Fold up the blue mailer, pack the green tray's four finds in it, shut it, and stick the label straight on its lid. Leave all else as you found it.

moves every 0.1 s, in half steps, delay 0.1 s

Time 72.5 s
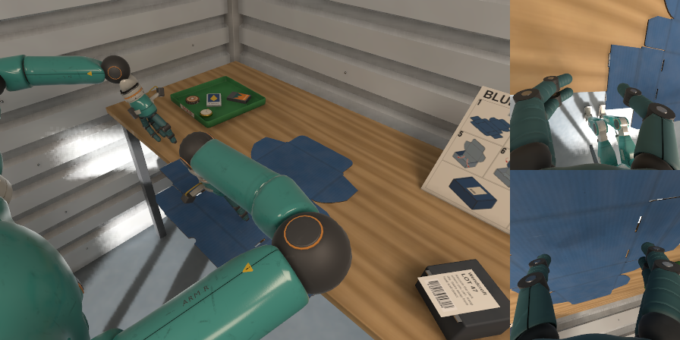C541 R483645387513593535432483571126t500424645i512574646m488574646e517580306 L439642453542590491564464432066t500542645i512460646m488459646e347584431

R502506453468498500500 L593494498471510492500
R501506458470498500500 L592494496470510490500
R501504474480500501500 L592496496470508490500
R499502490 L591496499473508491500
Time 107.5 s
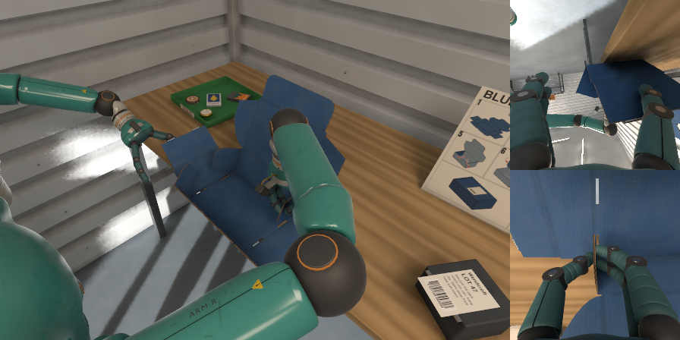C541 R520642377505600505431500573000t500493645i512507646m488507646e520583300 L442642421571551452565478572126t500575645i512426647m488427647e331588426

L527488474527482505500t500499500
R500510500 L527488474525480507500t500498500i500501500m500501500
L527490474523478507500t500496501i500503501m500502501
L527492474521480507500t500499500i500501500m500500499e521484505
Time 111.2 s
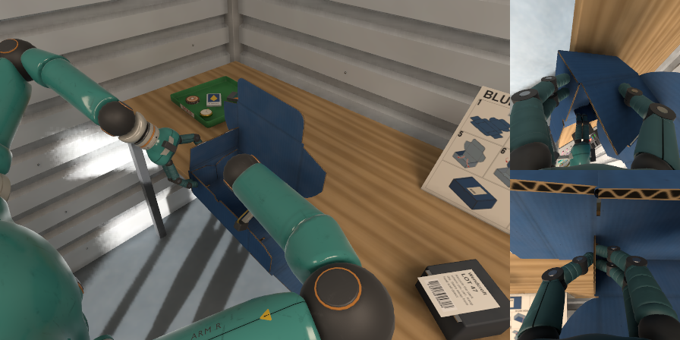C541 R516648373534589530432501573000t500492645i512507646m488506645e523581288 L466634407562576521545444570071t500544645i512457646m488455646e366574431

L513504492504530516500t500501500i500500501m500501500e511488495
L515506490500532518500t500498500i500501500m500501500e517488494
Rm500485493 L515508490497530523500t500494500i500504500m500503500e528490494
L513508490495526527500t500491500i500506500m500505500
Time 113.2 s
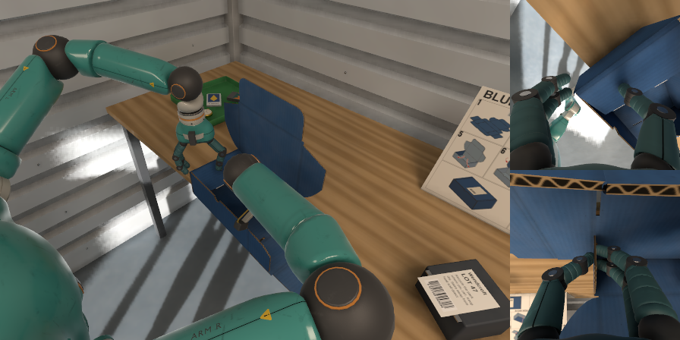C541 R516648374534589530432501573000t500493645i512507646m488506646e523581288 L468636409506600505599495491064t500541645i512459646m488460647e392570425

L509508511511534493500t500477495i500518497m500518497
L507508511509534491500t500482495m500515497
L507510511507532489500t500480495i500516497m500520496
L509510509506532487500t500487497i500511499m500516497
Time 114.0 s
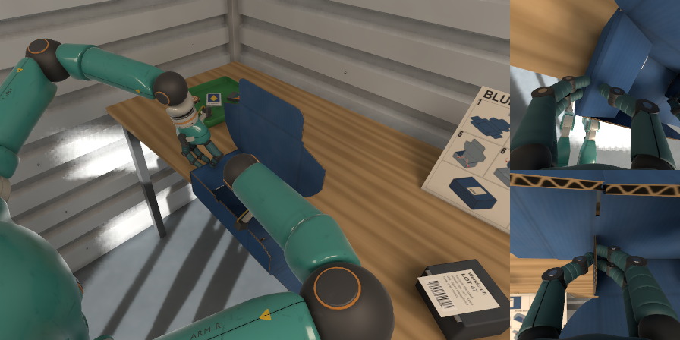C541 R516648374534589530432501573000t500493645i512507646m488506646e523581288 L472636412528596508581481444016t500513641i512485643m488476645e383573429

L511514509498532486500t500512505i500491503m500499501
L509514507498528484500t500514504i500490502m500496501
Rt500522488i500481491m500485493 L504518503499514476500t500512502m500496500
L502522500502500469500t500510501m500496500
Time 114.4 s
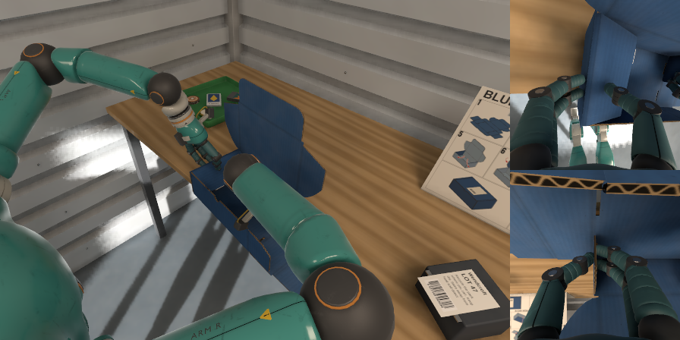C541 R516648374534589530432501573000t500493645i512507646m488506646e523581288 L474638413541591500564472428034t500526645i512475647m488474647e376578432

L500522498509494473500m500497500
L499524496516492482500t500501500i500501500m500501500
L501524494524492495500t500492499i500505499m500506499
L503524496531494504500t500491499e539488493
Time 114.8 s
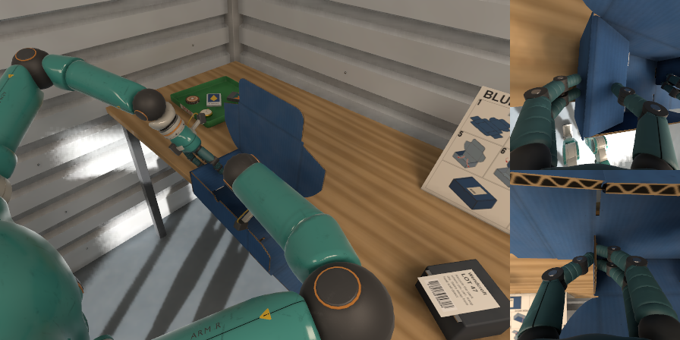C541 R516648374534589530432501573000t500493645i512507646m488506646e523581288 L474641413555583510561467428044t500532646i512473647m488471647e373579433

L503522496535496508500e549484490
L502520498536498512500i500503499m500506499
L500520498536498512500t500496499i500505499m500508499
L500518500536498512500t500495499i500506499
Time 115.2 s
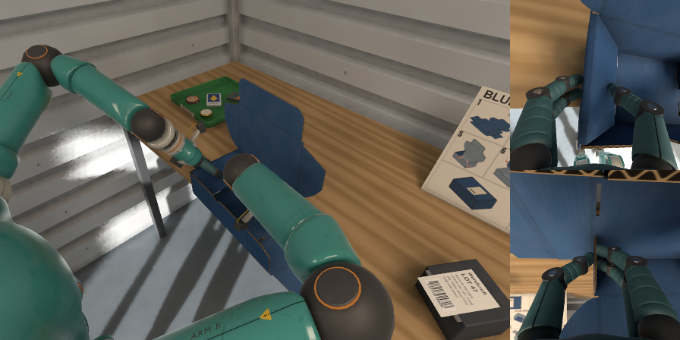C541 R516648374534589530432501573000t500493645i512507646m488506646e523581288 L474644412550580532564490424033t500525645i512476646m488475646e384576430

L498518502534500512500t500495499i500506499m500507499
L498516502532500510500t500494499i500507499m500506499
L497512504521500507500t500494499i500508498m500506498
L495506507509500505500t500494499i500509498m500506499
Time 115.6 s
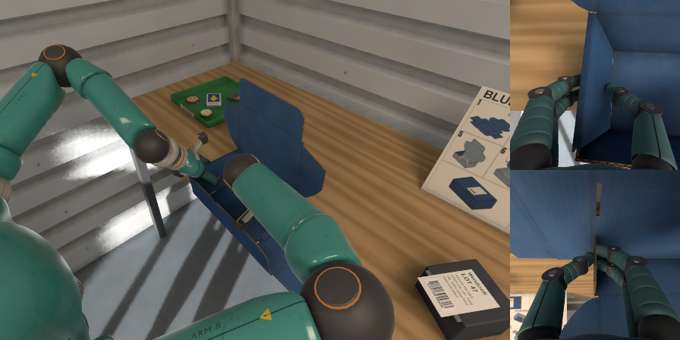C541 R516648374534589530432501573000t500493645i512507646m488506646e523581288 L474646413545574549565511425025t500521644i512479645m488480646e392576428

L493504509505500505500t500493499i500509498m500506499
L495502509t500492498i500509498m500505499
L497502504502500502500t500490497m500505499
Lt500493498i500505499m500503500
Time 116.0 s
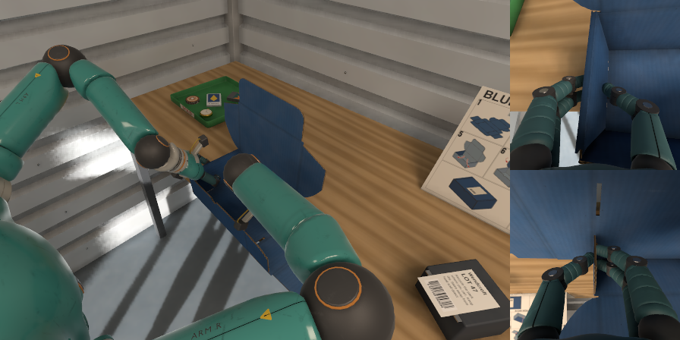C541 R516648374534589530432501573000t500493645i512507646m488506646e523581288 L473647414543573553564517425014t500517644i512486644m488486644e394576427

L500502502
Lt500495499i500505499m500502500
Lt500494499m500503500
Lt500493498i500507498m500504499
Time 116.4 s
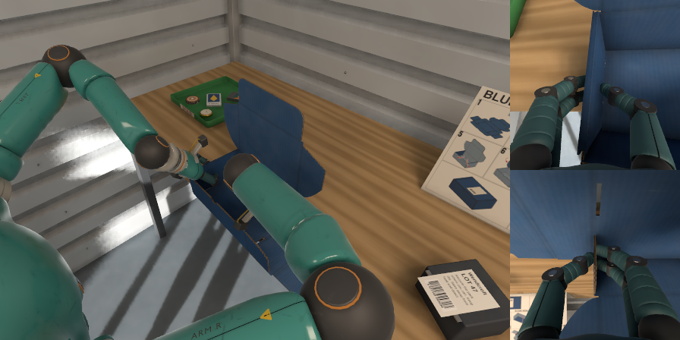C541 R516648374534589530432501573000t500493645i512507646m488506646e523581288 L472647414543573554564518425010t500515644i512487645m488488644e393576427

Lt500491497i500508498m500506498
Lt500490496i500510497m500507497
Ri500482491m500484492 Lm500507497
Lt500489496i500512496m500509497
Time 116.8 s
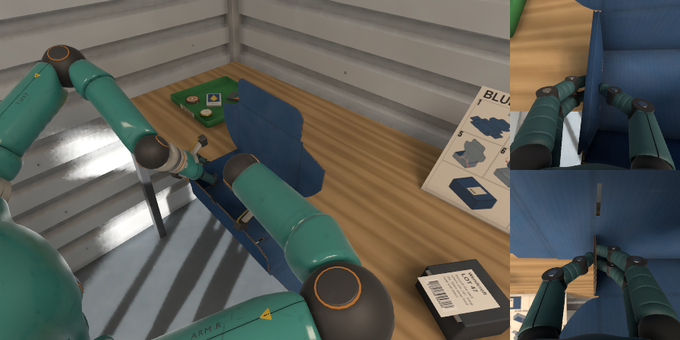C541 R516648374534589530432501573000t500493645i512507646m488506646e523581288 L472647415542573554564518425005t500512643i512489645m488490644e393576428

Rt500512494i500491496m500492496 L502502500496500497500t500488495i500513495m500510496
Rt500499500i500499500m500499500 L500502500489502491500t500486494i500514495m500512496e477500507
Rt500498500i500501500m500501500 L498504500484504488500t500486493i500515494m500513494
Rt500497500i500502500m500503500 L498504500484504488500t500485493i500515494
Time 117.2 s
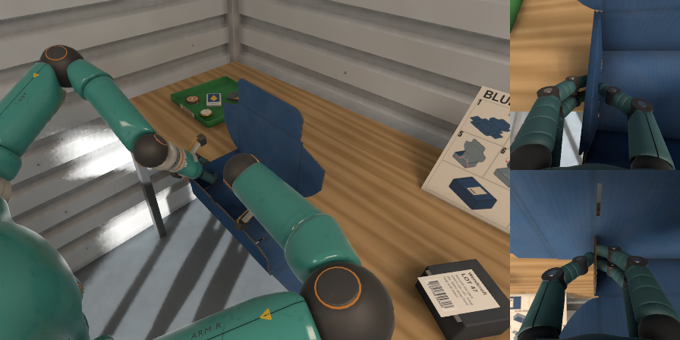C541 R516649373534589530432502573000t500491645i512508646m488507646e523581288 L472647415546574550564511424004t500511644i512490645m488491644e389576429

R502508500500500500500t500497500i500504500m500504500 L498506500482504488500m500513494
Rt500493500i500509500m500509500 L498508500482504486500i500513495
Rt500489500i500512500m500512501 L496508501487502490500
L498508500
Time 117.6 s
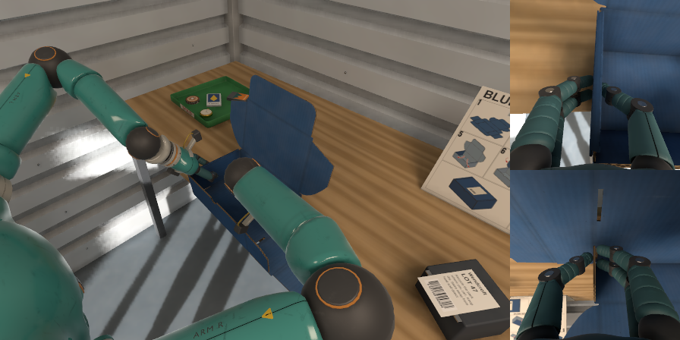C541 R516650373534589529432502573010t500486645i512513646m488512646e524582288 L472647415555574540563495422004t500512644i512492644m488491644e381579432

R496482497 Lt500483492i500510496
R484448486m500503500 L498508500498500500500
R473424481t500509500i500491500m500495500
R470420484500500502500t500510500i500490500m500495500
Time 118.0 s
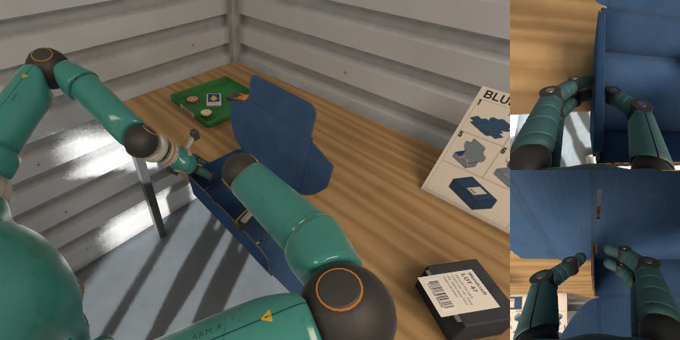C541 R514643371534589530432502573025t500478645i512521646m488520647e523577286 L472647415556574538562493422004t500512644i512492644m488491644e380579432

R465430510501500508500t500504500i500494500m500495500
R456450550500498518500t500504500i500495500m500495500e481476541
R450466579501498524500m500495500
R449472589501498526500t500503499i500498499m500498499
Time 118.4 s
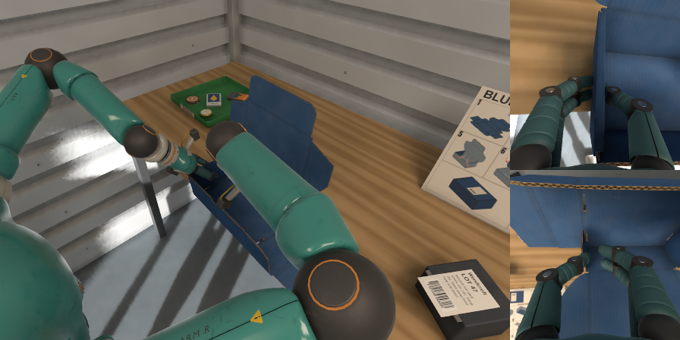C541 R507630375528591530431496573012t500485645i512513646m488515647e520573289 L472647415556574538562493422004t500512644i512492644m488491644e380579432

R453480593503498526500t500509497i500493498m500494498
R458490596503496524500t500502499i500498499m500498499
R464500599503496522500t500505498i500495499m500495499e466518579
R470510601505498520500t500496502i500503501m500501501e462524579 Li500509497m500514494
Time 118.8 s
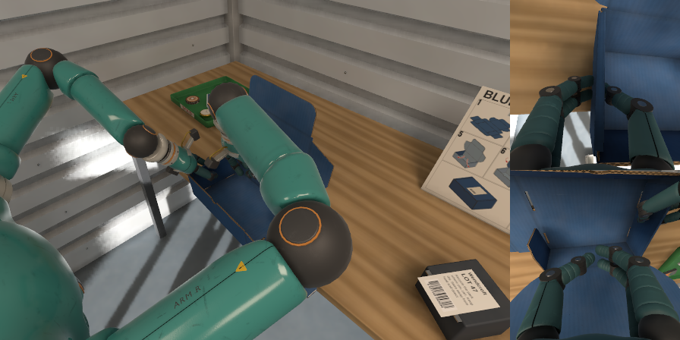C541 R495626398507595532432481571000t500492644i512508645m488510645e512576311 L472647415556574538562493422004t500512644i512492644m488491644e380579432

R475514602504500518500e456532580
R477518604504500518500e446538585
R484516579504500514500e454528564
R493508537
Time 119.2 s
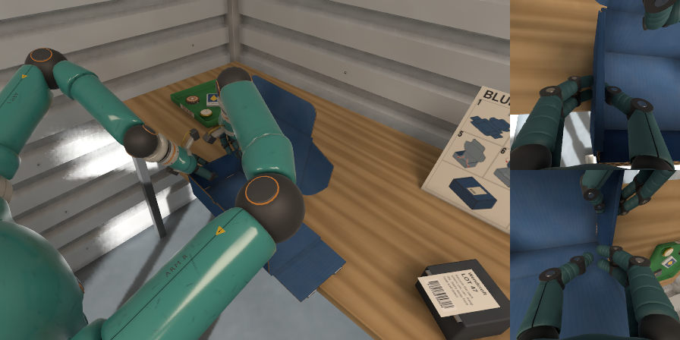C541 R488629420494594534435471570005t500489645i512510646m488510646e501583328 L472647415556574538562493422004t500512644i512492645m488491644e380579432

R501502508502500502500
hold
R502500500500500500500
R502500500
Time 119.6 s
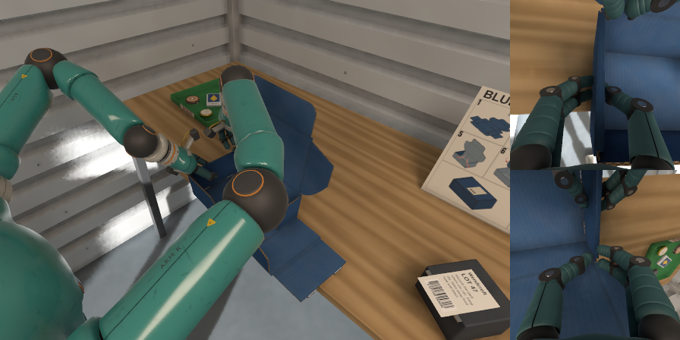C541 R488629422492594534436469570005t500488645i512511646m488511646e501583328 L472647415556574538562493422004t500512644i512492645m488491644e380579432

hold
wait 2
R500498500
hold
hold
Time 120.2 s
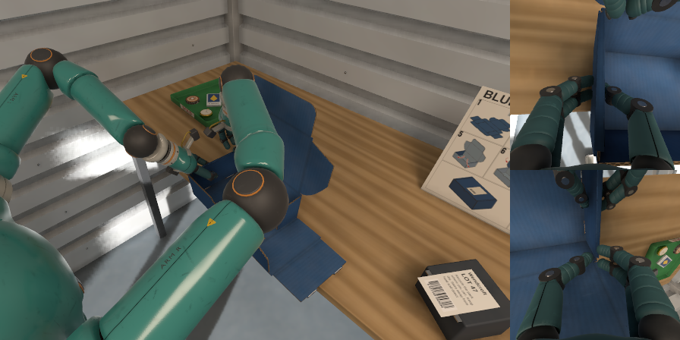C541 R488629422492594534436469570005t500488645i512511646m488511646e501583328 L472647415556574538562493422004t500512644i512492645m488491644e380579432

Lm500515493
hold
R500504502
R498514502
R497526504
R499528504
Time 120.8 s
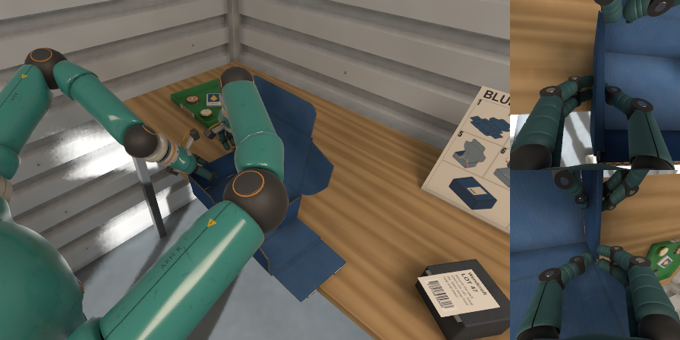C541 R488632422492594534436469570005t500488645i512511646m488511646e501584329 L472647415556574538562493422004t500512644i512492645m488491644e380579432

R498524502
R498522500
R500520500
R502520500 L500508500i500508497
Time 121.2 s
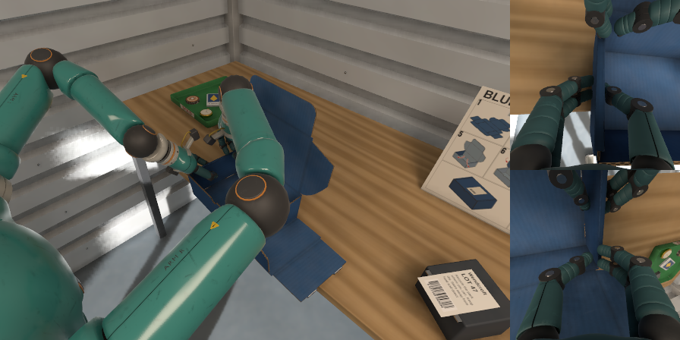C541 R487635423492593535436468570006t500488645i512512646m488511646e502586329 L472647415556574538562493422004t500512644i512492645m488491644e380579432

Ri500499501
hold
Ri500498502
hold
R502524500i500497502
R502530500 Lt500487494i500506498m500512494
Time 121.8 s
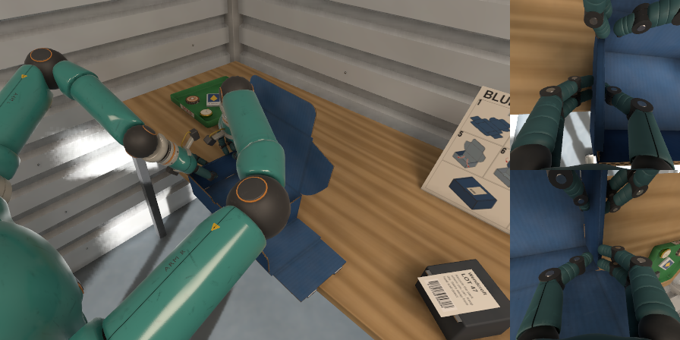C541 R487635423491593535436468569006t500488645i512512647m488511646e502587328 L472647415556574538562493422004t500512644i512492645m488491644e380579432

R502532500 Lt500496498i500502499m500504498
R504536499i500496500 Lt500501500i500499500m500499500
Lt500502500i500498500m500498500
R504536499i500495501 Lt500503500i500497500m500497500
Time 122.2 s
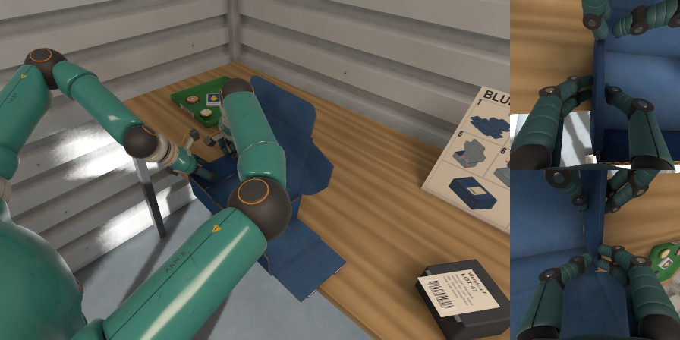C541 R487636423491593536436466569006t500488645i512513646m488511646e503587328 L472647414556574538562493422008t500514645i512490645m488489644e380579432

Lt500504500i500496500m500497500
Lm500497500
Ri500494501
Lm500499500
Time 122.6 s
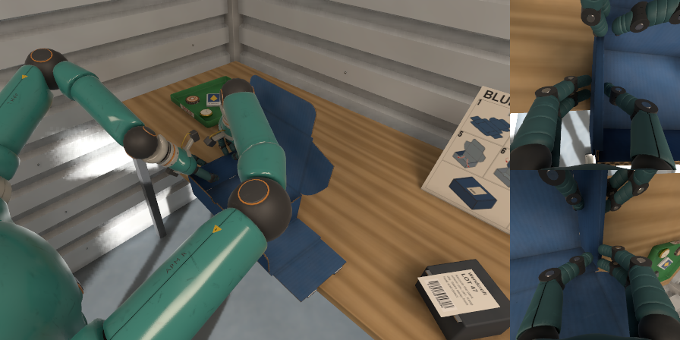C541 R487636423490593536436466569006t500488645i512512647m488511646e503587328 L472648414556574538562493422016t500519645i512487645m488486644e380579432

hold
Ri500493500 Lt500499499
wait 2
Lt500498499
Ri500493500
Ri500492500 L501504504
Lt500497500
hold
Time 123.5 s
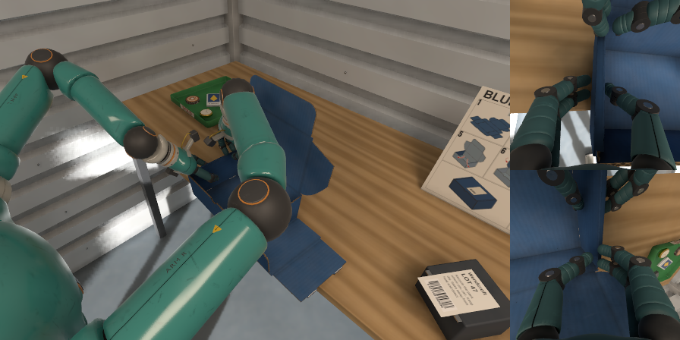C541 R487636423490593537436466569006t500488645i512512647m488511646e503587328 L472648414556574538562493422016t500519644i512486645m488486644e380580432

Ri500492500 L502504504
hold
Lt500498499
R504518498t500491500i500501500m500509500 L504502503499500504500t500507500i500489501m500491501
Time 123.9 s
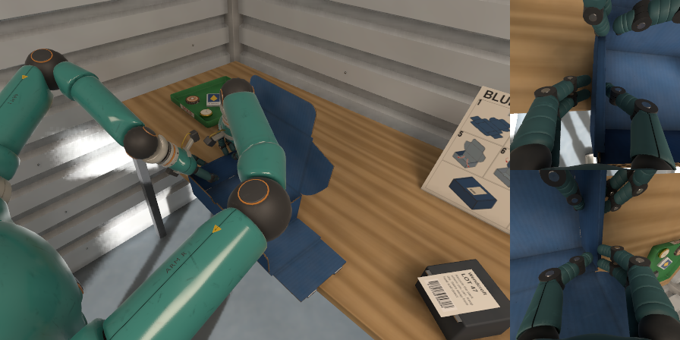C541 R487635423490593537436466569006t500488645i512512647m488511646e503587328 L472648415556574538562493422015t500518645i512486645m488486644e380580432

R504484498t500483500i500509500m500517500 L509502505497500508500t500519500i500480501m500481502
R506460481498500498500t500482500i500512499m500518500e506472483 L513500504496500513500t500528500i500475501m500474502
R511450446505500505500i500517499e543468442 L510498501494500515500t500528498i500480500
R518464417509500511500i500512500e569480411 L512498497496500515500t500522498i500488500
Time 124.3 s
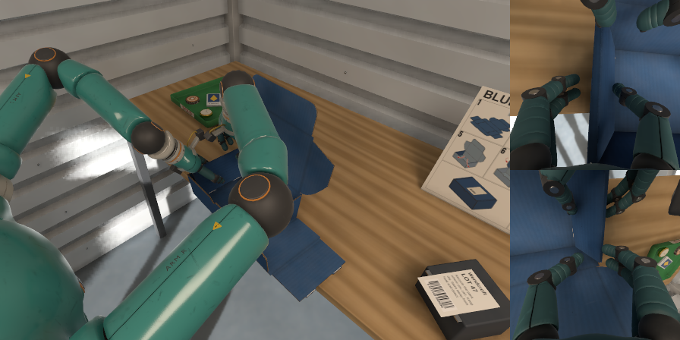C541 R488629417490593536437466569037t500471646i512523647m488527646e506583323 L473648415549580535563496422063t500544645i512464646m488463647e383578431

R520478405510500513500 L512500498496500515500t500513498i500494500m500494500
R520486401510500515500 L512502500494500515500
R518490401510500515500 L510500503494498515500t500500501
R513494400510498515500e546512385 L512500500496500515500t500496501e525488489
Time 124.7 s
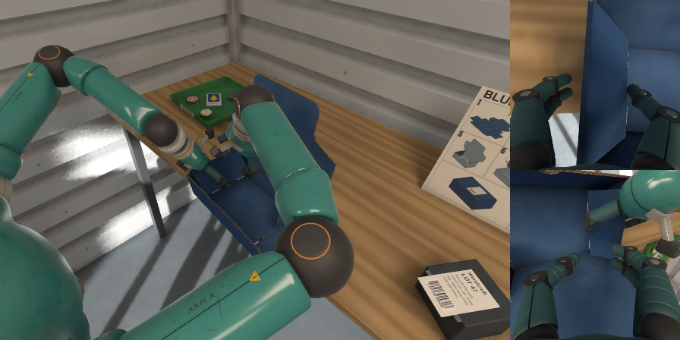C541 R492625396481588544441454566044t500469646i512530647m488530646e521584299 L476648415539586532563500423081t500556643i512458646m488458647e388576429

R511498398510498517500e535512381 L512500500496500513500t500494502
R507500400510500517500 L510500501496500513500t500492502
R506504401510500515500 L510500503496500515500t500492502
R506506401510498515500 L512500502496500515500t500492501
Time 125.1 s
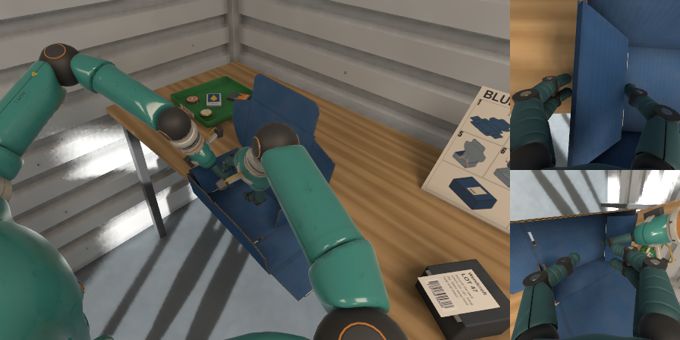C541 R494625374471581551447442562044t500469646i512530647m488530646e527587272 L478648415530591529563504422074t500549645i512458646m488458647e393575427

R505508399510498517500 L512500500494498515500t500493500
R503508399510500517500 L510502501494498515500t500495500
R504506401510500515500 L510502501496500515500t500496500
R504504423507500511500 L510500501496500515500
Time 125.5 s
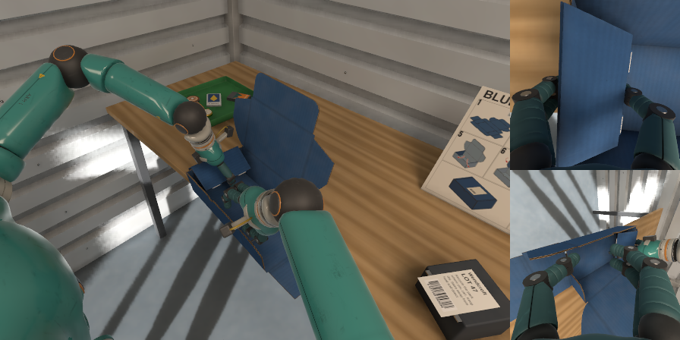C541 R494626352462572558454431556044t500469646i512530647m488530646e523589244 L480649415520595526563508423068t500543646i512458646m488458647e399575425

R501502464 L512500500496500513500t500499500
L510508501495500511500t500501500
L506524499t500502500
L503532496
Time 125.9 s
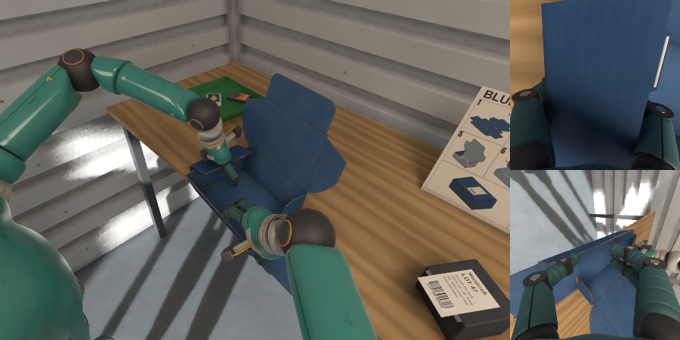C541 R494626348460571558456429555044t500469646i512530647m488530646e520588239 L482650415512596523562511422069t500542646i512457646m488455646e404577423

L503540496
R502502502 L501544496t500501500m500506501
L500542498t500499500m500504501
Lt500495499i500505500m500508501
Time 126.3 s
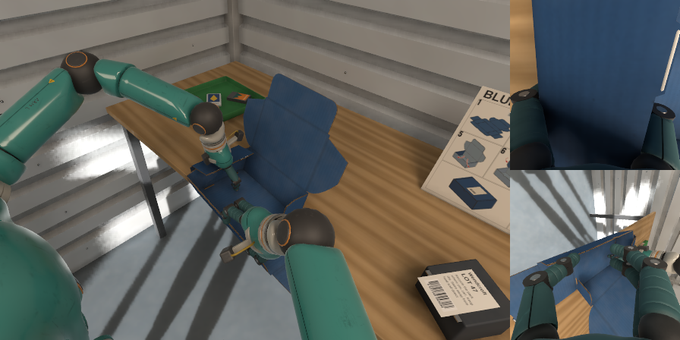C541 R494626347460571558456430555044t500469646i512530647m488530646e520588239 L482651415512596524562512422074t500543646i512456646m488448645e406578423

Lt500494499i500506500
hold
Lt500497500m500510502
hold
R504502503
Lt500501500i500504501m500509502
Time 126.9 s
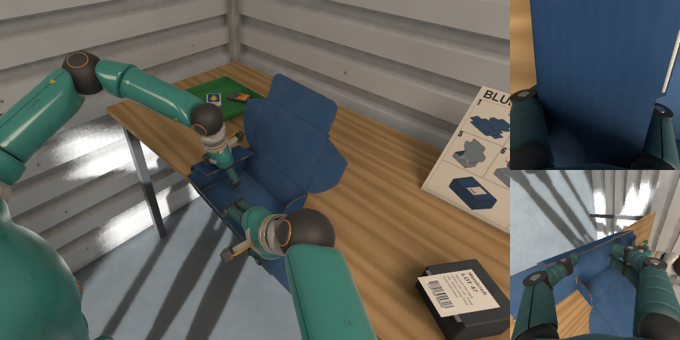C541 R494626347460571558456430555044t500469646i512530647m488530646e520588239 L482651414511596525562513422068t500537645i512457646m488448645e406578423

Lt500502501i500503501m500508502
Lt500503501
Li500503501m500507502
R507502507498500500500t500504500i500495500m500496500 Lt500502500i500503501
R521500524489500491500t500505500i500494500m500495500e513492539 Lm500508502
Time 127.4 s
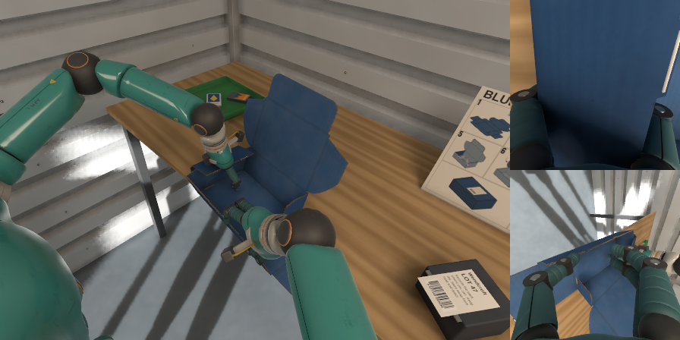C541 R494626347460571558456430555044t500469646i512530647m488530646e520588239 L482651414511596525562513422072t500540646i512455646m488446645e406578423

R535500540479502480500t500505500e523492570 Lt500498499i500506500m500511501e497510506
R543500549475504475500i500498499m500499500e525492588 Lt500496500i500507500m500512502
R545500551473504475500t500508498i500493498m500494499 Lm500511502
R547500551472504473500t500503499i500498499m500498500 Lt500498500
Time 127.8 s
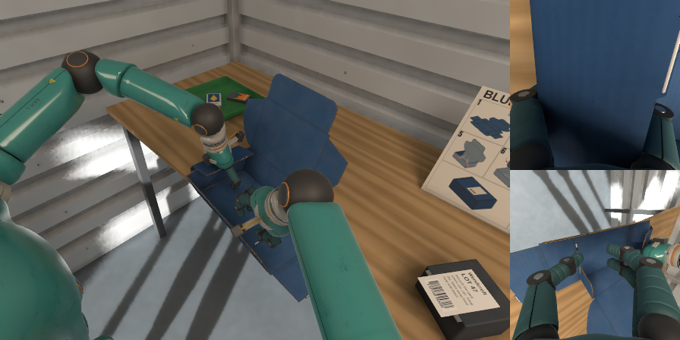C541 R503626356474586545447449567032t500475645i512523646m488525646e526587257 L482651414511596525562513422069t500538645i512456646m488447645e406577422

R545502551472504473500t500499500i500501500
R545500551475502475500t500497501i500503501 Lm500510502
R544500549475502475500 Lt500502500i500504501m500509502
R544502549474504473500e484476595 Lt500503500i500503501m500508502
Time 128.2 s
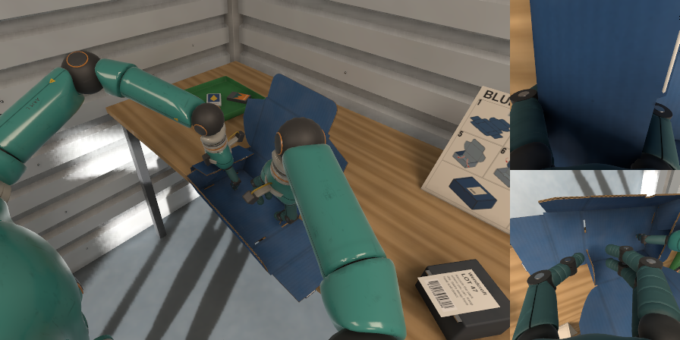C541 R513626366492596527440474576031t500475645i512523646m488523646e526584278 L482651414511596525562513422069t500538645i512456646m488447645e406577422

R543506549475504475500t500504500i500496500m500497500e477474592 Lt500503500i500502501
R538518544477504479500i500495500m500496500e478486579 Lm500508502
R531534534482502482500t500505500 Li500504500m500509502
R521546522491500489500t500503499 Lt500497500i500507500m500511502
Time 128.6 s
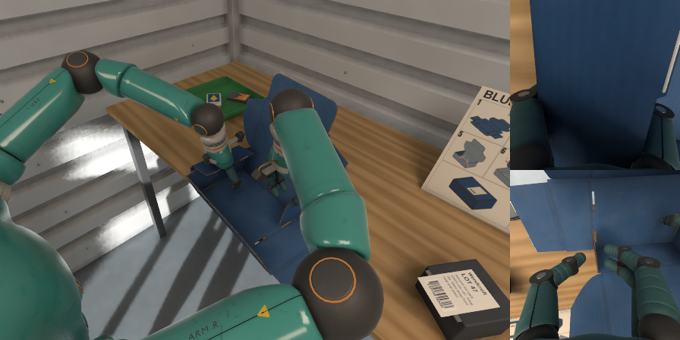C541 R521628374507599511440495580025t500478645i512520646m488521646e522580292 L482651414511596525562513422073t500541645i512455646m488446645e406577422

R509552511497500494500t500509497i500494498m500493498
R504556503t500502500i500498500m500499500
R502550504t500505499i500495499m500496499 Lt500498500
R502532504t500496502i500502501m500502501 Lt500499500i500504501
